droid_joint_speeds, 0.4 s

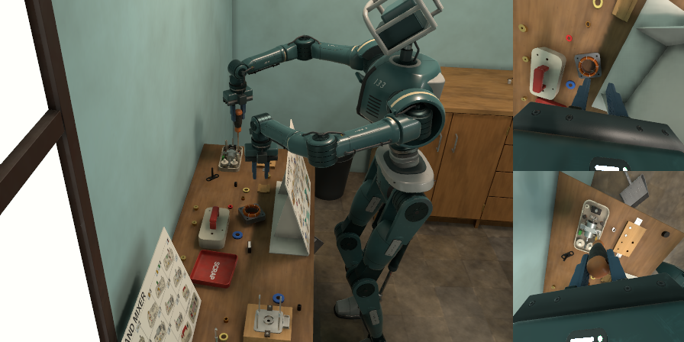R joints 83 45 -90 72 -94 84 -88, 556 -317 210, 0 -1 -100, -91 -42 1, 31. L joints 83 20 -97 82 -95 80 -26, 497 56 183, 0 -1 -100, -100 -1 0, 30. Torso joints 475. Base. Camera 654 1619 1275, -8 -82 -56, -100 8 2

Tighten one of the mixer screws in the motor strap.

[0.00, 0.00, 0.00, 0.00, -0.01, 0.01, -1.41, 1.00, 0.00, 0.00, 0.00, 0.00, 0.00, 0.00, 0.00, 0.73, 0.000, 0.000, 0.000, 0.000]
